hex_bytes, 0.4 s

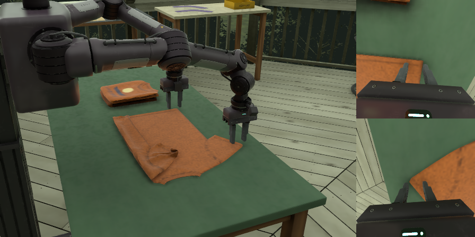R 213 635 1154, 0 100 0, -92 0 -39, 36. L -15 634 1450, 0 100 0, 92 0 39, 37. Base. Camera 664, 0 43 90, 100 0 0

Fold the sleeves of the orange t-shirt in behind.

8137F88B8800800800AB47F380F8B7800800800A92800800800
